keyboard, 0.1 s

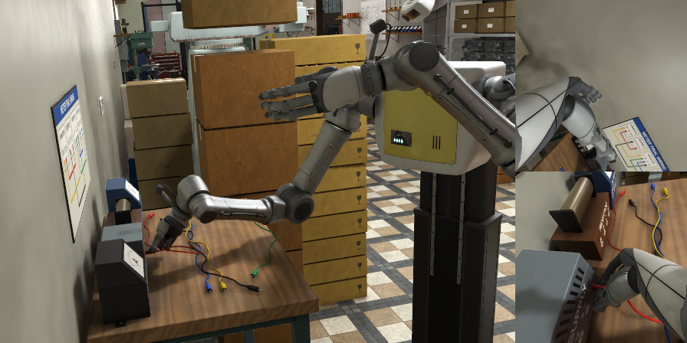R -349 619 1413, -54 71 -44, -17 42 89, 0, tips 18 39 122, 20 61 123, 7 48 68, -11 47 61. L 44 115 1000, -81 8 59, 56 -24 79, 104, tips 9 10 133, 25 -112 135, 7 -113 135, -11 -113 131. Base. Camera 656, -2 27 96, 100 6 0

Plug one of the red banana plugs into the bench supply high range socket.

R> a1 thumb 0 2 -1 index 1 -2 -2
